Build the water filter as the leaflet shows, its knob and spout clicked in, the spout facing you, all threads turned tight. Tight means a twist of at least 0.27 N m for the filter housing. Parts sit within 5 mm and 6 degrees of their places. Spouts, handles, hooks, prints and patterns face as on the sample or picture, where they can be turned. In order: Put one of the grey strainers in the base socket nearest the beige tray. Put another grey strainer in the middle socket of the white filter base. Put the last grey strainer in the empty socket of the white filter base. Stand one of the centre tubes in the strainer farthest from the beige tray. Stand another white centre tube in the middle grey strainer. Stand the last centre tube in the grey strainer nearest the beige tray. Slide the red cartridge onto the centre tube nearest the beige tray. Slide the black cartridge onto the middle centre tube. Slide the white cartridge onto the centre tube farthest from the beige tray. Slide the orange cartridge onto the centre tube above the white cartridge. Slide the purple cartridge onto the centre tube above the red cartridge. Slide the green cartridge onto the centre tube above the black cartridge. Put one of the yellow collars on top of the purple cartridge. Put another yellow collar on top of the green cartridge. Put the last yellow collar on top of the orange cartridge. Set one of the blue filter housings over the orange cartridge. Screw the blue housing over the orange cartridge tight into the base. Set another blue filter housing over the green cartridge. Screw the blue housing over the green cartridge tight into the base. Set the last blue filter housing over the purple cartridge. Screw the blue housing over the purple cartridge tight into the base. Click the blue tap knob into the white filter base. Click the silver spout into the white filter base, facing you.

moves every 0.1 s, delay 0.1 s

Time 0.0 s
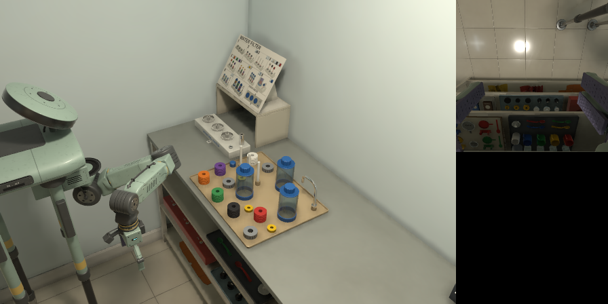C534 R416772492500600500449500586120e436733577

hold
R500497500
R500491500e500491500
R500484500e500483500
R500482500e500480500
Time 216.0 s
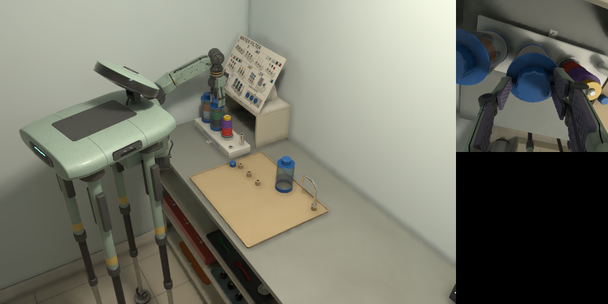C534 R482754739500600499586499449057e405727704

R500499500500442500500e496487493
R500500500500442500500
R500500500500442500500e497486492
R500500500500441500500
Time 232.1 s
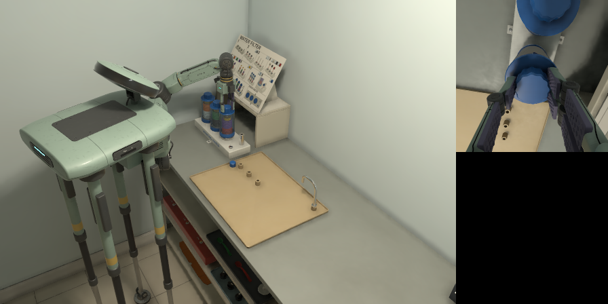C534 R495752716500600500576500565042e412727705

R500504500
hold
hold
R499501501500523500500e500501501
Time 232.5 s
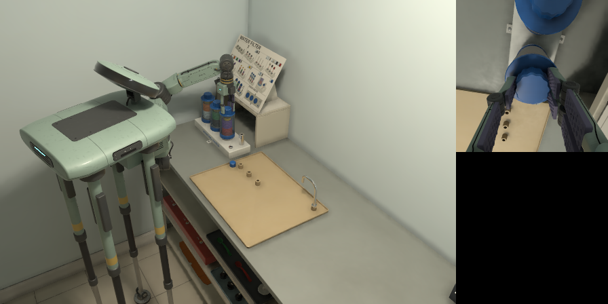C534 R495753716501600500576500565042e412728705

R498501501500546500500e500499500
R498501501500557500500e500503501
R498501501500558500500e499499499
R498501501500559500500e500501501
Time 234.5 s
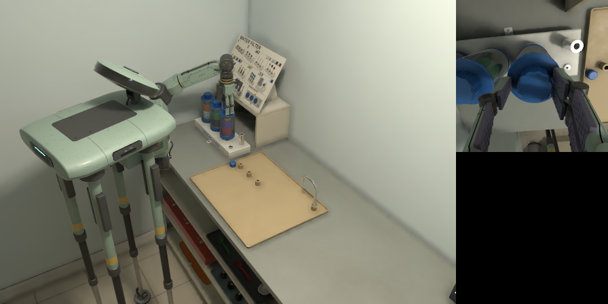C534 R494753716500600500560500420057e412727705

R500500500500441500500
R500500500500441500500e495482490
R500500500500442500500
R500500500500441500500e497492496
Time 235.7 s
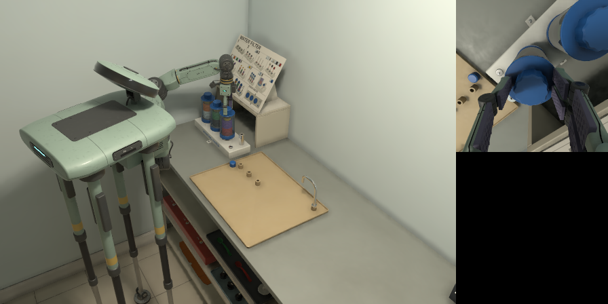C534 R495753716500600500499500600057e410719701

R500500500500442500500e500502501
R500500500500441500500
R501500500500441500500e501501501
R500500500500442500500e500500500
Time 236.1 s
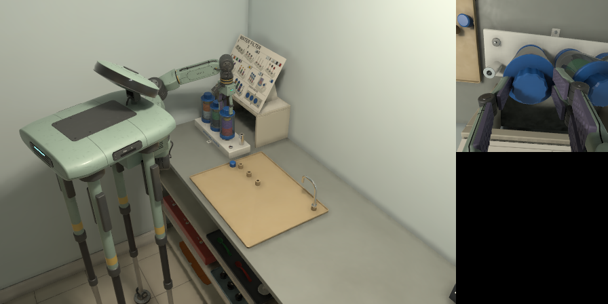C534 R495753716500600500425500567057e410719701

R500500500500441500500e501503501
R500500500500441500500
R500500500500441500500e500500500
R500499500500442500500e500499500
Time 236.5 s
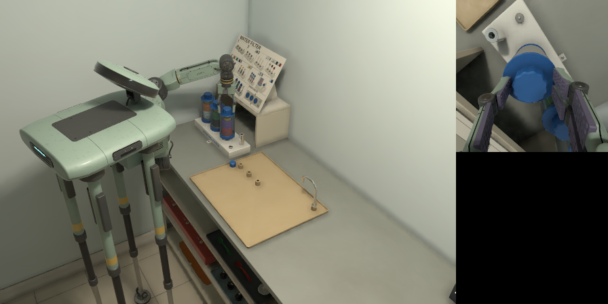C534 R495753716500600500401500488057e410718701

R500500500500443500500e500502501
R500500500500443500500
R500500500500447500500e499494497
R500500501500454500473e500498499
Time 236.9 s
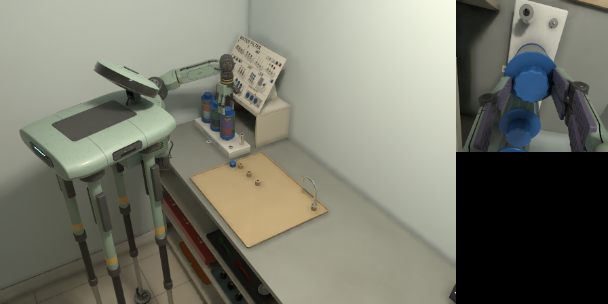C534 R495753716500600500440500420057e410717700

R500501500500471500500
R500502500500493500500
R500501500500521500500
R500500500500544500500
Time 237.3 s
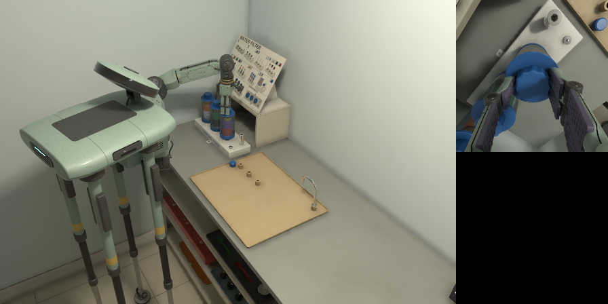C534 R495753716500600500466500406043e410719701

R500501501500556500500
R499501500500558500500e504517509
R499501500500558500500
R499501500500558500500e503513506
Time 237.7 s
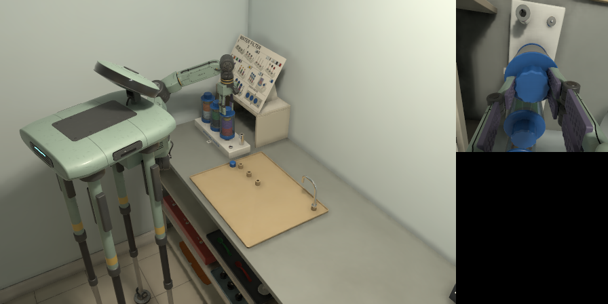C534 R495753716500600500410500456043e412726705

R499501500500558500500e499503501
R498500500500558500500e498503501
R498500500500559500500e498500500
R497500500500559500500e497502501
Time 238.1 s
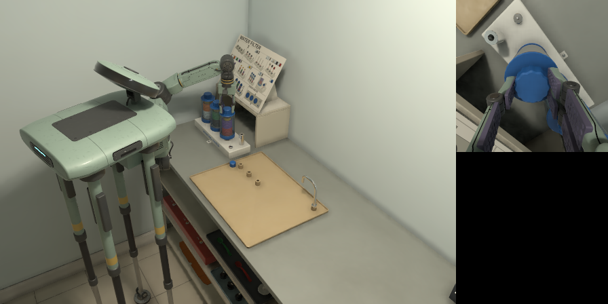C534 R495753716500600501407500536042e413728706

R497500500500558500500e498500500
R497500500500557500500e497501500
R496500500500557500500e498502501
R496500501500557500500e497499500
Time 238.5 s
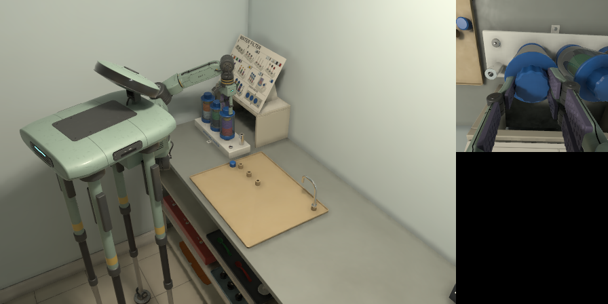C534 R496754716501600501465500594042e412728706

R496500501500557501500e498498499
R496500502500557501500e498497498
R496500502500557501500e500503501
R496500502500558501500e499498499
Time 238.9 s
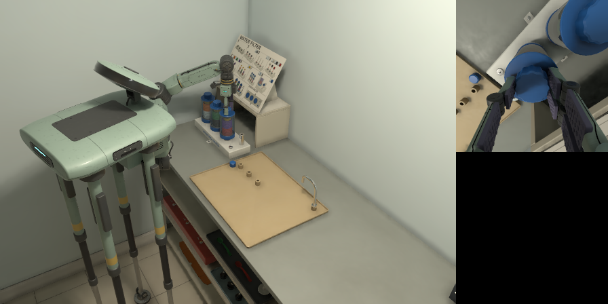C534 R496754716501600500545500589042e412729706

R496500503500556501500e500500500
R497500503501557501500e500498499
R497500503501557501500e500499500
R497500503501557501500e499496498
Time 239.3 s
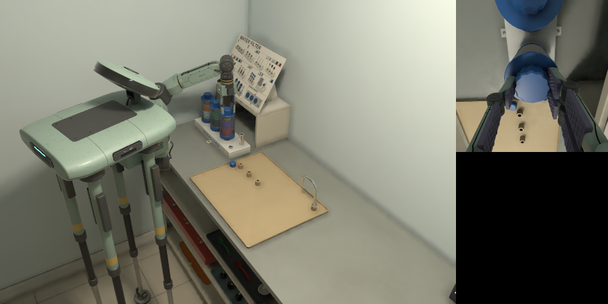C534 R495754716501600499596500528042e412728706

R498500503501557500500e499498499
R498500504501558500500e500500500
R498500504501558500500e499498499
R499500503501557500500e500502501
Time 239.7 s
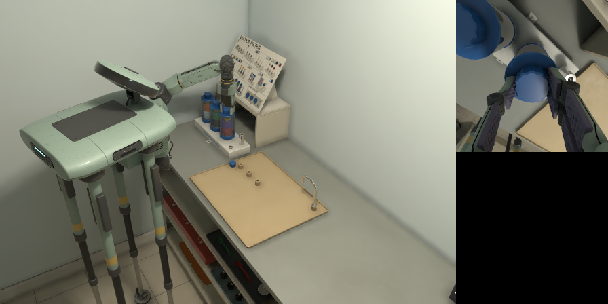C534 R495754716500600499586500449042e413728706

R499500503501557500500
R499500503501553500500e504512505
R499500503501535499500
R500500502501514499500
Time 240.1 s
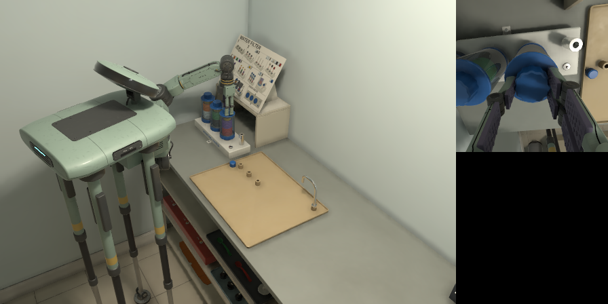C534 R495754716499600499523500403042e414732707

hold
hold
R500499502500500500514
R500499502500496500500
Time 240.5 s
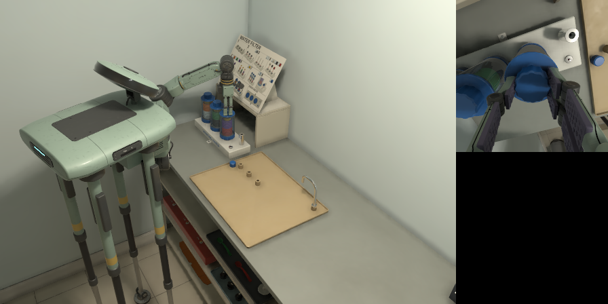C534 R495754716499600499520500402043e414732707

R499499501501476500500e496493497
R499500500501455500500e493487495
R500500500500444500500
R501500500500442500500e494484493
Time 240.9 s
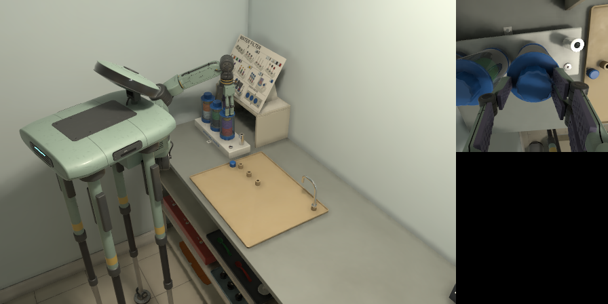C534 R494754716499600500558500419057e413728706

R500500500500441500500
R499499500500441500500e493481490
R500499500500442500500
R500500500500441500500
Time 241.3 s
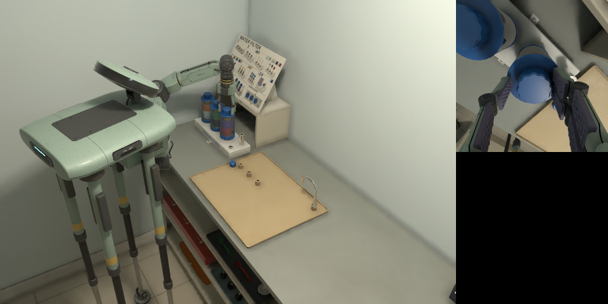C534 R495754716500600499600500500057e410721702

R500500500500442500500
R500500500500441500500e498499499
R501500500501443500500
R501500500500442500500e500502501
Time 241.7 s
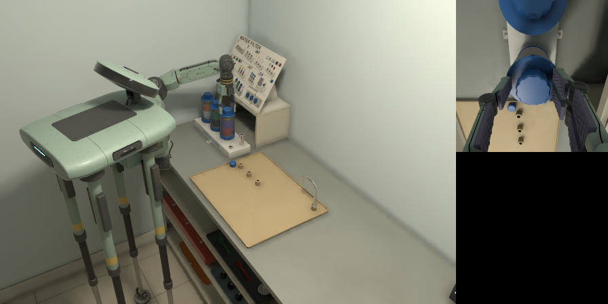C534 R495754716500600499574500567057e410719701

R500499500500442500500e499500500
R500500500500442500500e501505503
R500500500500442500500
R500500500500442500500e500501500
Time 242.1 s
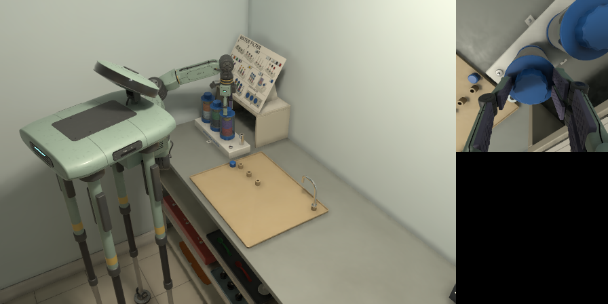C534 R495754716500600500501500600057e410719701

R499500500500442500500
R500500500500441500500e500501501
R500500500500440500500e500500500
R500501500500442500500e501503502
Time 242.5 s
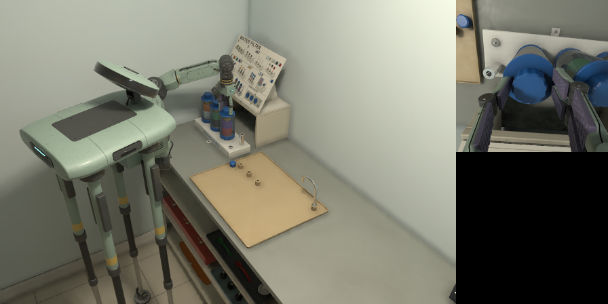C534 R495754716500600500420500559057e409719701

R500500500500442500500
R500499500500442500500e501500500
R500500500500441500500
R500501500500441500500e501501501
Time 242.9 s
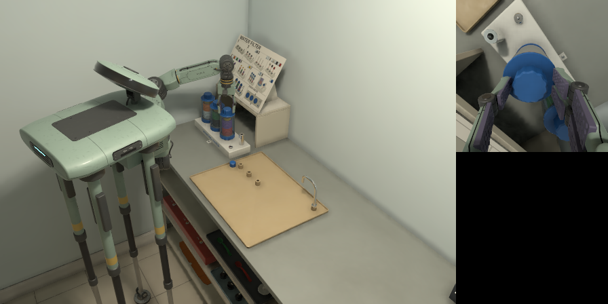C534 R495754716500600500402500480057e410719701

R500500500500442500500e501503502
R500500500500442500500e501503502
R500500500500446500500
R500500500500454500474
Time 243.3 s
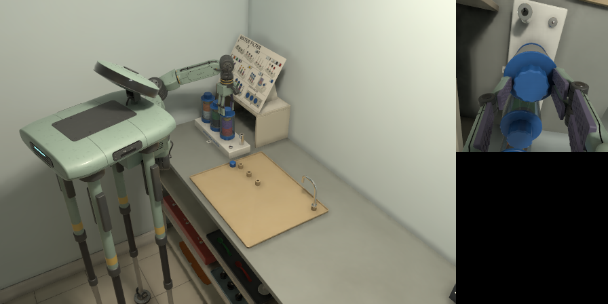C534 R495754716499600500439500421057e410718701

R500500500500471500500
R500501500500493500500
R500501500500521500500
R500501501500544500500e502513508
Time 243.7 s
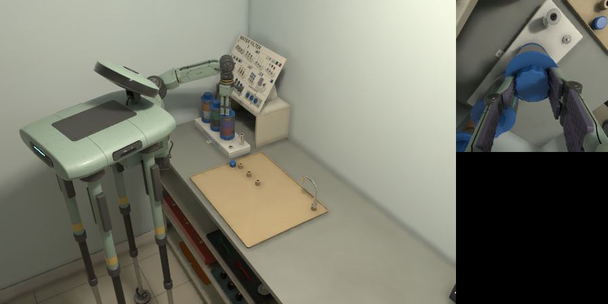C534 R495754716499600500465500406043e410718700

R500501500500556500500
R500501500500559500500e503517509
R499501500500558500500
R499501500500557500500
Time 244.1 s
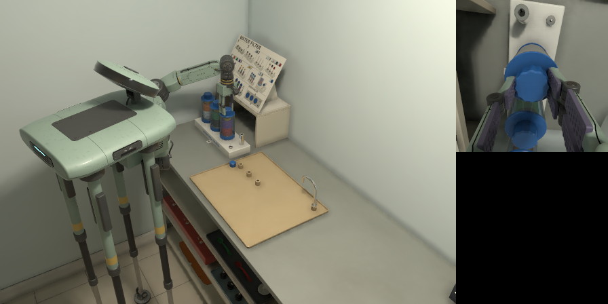C534 R495754717500600500410500457043e411725704

R499501499500559500500e502514506
R498501499500559500500e498503501
R498501499500557500500e498503501
R497501499500559500500e496500500
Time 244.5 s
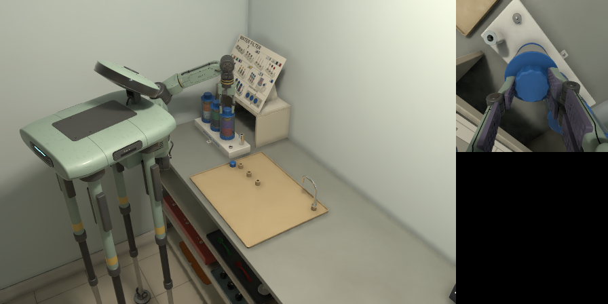C534 R495754717500600501408500538043e413728706

R497501500499557500500e498502501
R496501500499557500500e497501500
R496501500499558501500e498502500
R496501500500558501500e499503501
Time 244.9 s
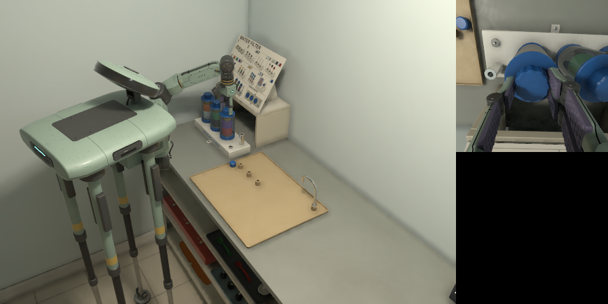C534 R496754716501600501465500594043e412728706

R496501501500558501500e498500500
R496501501500559501500e498500500
R496501502500558501500e498497499
R496501502500558501500e500502501
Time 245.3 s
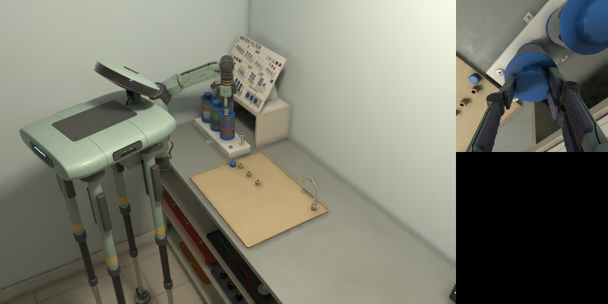C534 R496754716501600500545500589043e412728706

R496501503500558501500e498498499
R496501503501557501500e500501500
R497501503501558501500e498499499
R497501504501557501500e499500500
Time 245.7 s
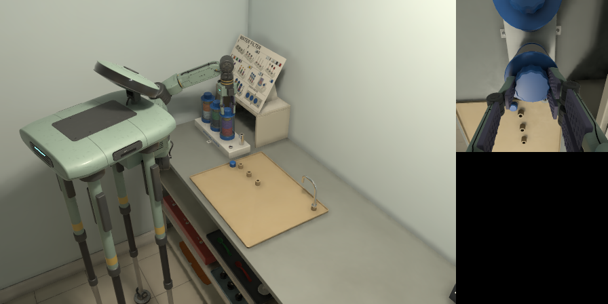C534 R495754715501600499596500528043e412729706

R497501504501558500500e498497499
R498501504501556500500e499498499
R498501504501557500500e501505502
R499501504501558500500e500501500
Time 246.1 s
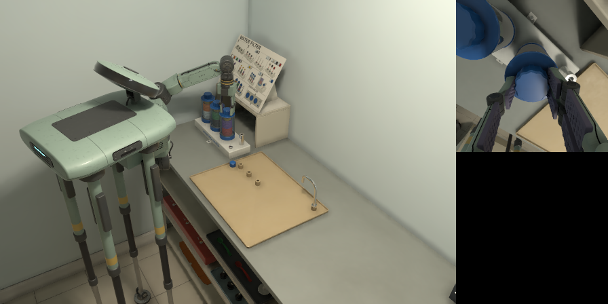C534 R495754716500600499585500448043e413729706

R499501503501557500500e499501500
R499501503501553500500e500505502
R500501503501535500500
hold
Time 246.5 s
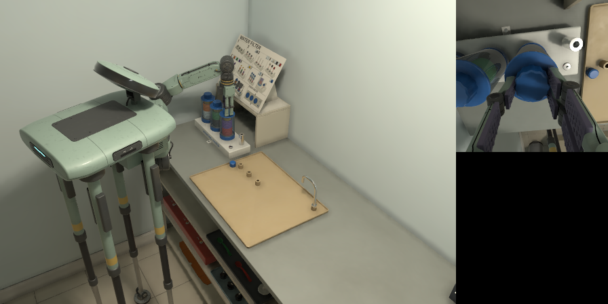C534 R495755716499600499525500403043e413730707

hold
hold
R500500502501500499514
R500499502501496499500
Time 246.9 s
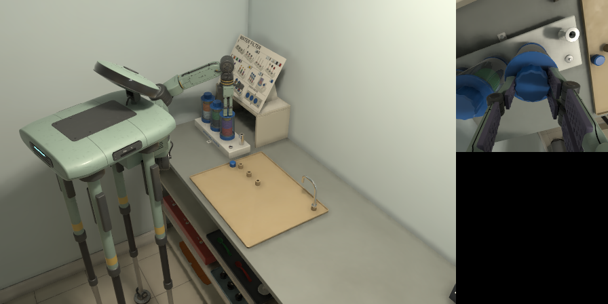C534 R495755716499600499520500402043e413731707

R500499501500477500500
R500499500500456500500e496486494
R500500500500444500500
R499500500500441500500e493483492
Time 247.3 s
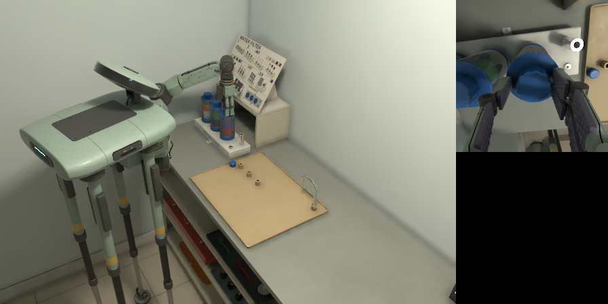C534 R495754716500600500558500419057e412727705

R500500500500442500500e494482491
R500500500500443500500
R500500500500442500500
R500500500500442500500e498493496
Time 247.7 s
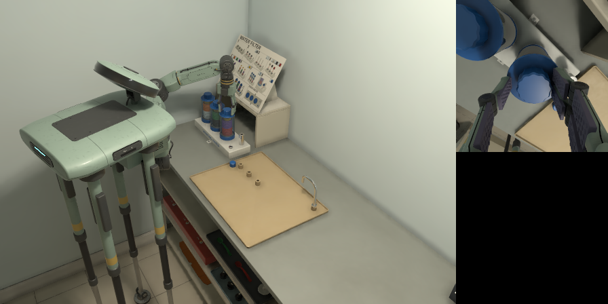C534 R495754716500600499599500489057e410720702

R500500500500442500500e499499499
R500500500500441500500
R500500500500442500500e499500500
R500500500500443500500e500499500
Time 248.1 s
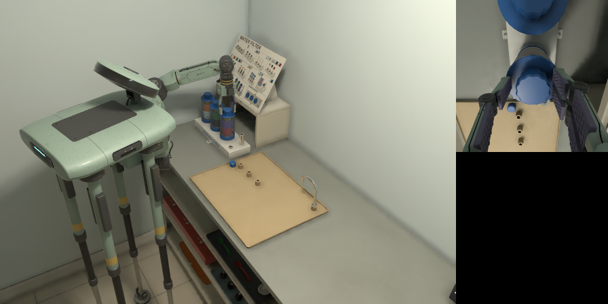C534 R495754716500600500575500566057e409719701

R500500500500442500500e501504503
R500500500500442500500
R500500500500441500500e500502501
R500500500500442500500e500501500
